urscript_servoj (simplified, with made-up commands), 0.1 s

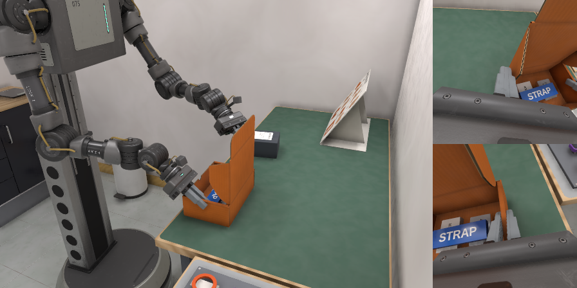R joints 7 3 -15 83 15 -38 7, 608 -229 885, 79 -6 -61, -8 -100 0, 9. L joints 27 4 -33 76 -13 -40 22, 674 22 978, 72 -39 -57, -48 -88 0, 0. Torso joints 934. Base. Camera 930 -986 1476, -31 85 -43, 94 33 -3
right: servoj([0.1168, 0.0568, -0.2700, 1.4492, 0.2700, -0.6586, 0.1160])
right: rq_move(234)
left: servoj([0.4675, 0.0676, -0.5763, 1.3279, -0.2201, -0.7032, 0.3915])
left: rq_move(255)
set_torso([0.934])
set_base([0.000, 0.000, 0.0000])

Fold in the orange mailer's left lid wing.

right: servoj([0.1211, 0.0596, -0.2631, 1.4245, 0.2381, -0.6447, 0.1315])
right: rq_move(254)
left: servoj([0.4726, 0.0074, -0.6370, 1.2977, -0.1286, -0.7186, 0.3560])
set_base([0.000, 0.000, 0.0002])
